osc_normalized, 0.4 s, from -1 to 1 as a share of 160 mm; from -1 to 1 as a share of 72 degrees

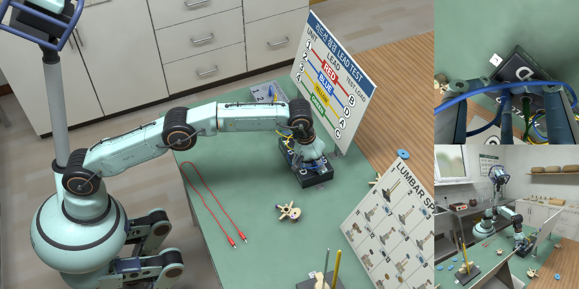R 684 -234 51, 21 -7 -97, -15 98 -10, 16, tips 0 -18 132, 12 7 130, -13 8 131. Base. Camera 178 -1123 1322, 15 65 -74, 94 -32 -10

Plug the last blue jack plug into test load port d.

[-0.002, 0.002, 0.091, 0.000, 0.000, 0.000, 0.60, 0.000, 0.000, 0.000, 0.019, 0.013, 0.007, 0.002, -0.004, -0.001, 0.000, 0.000, 0.000]
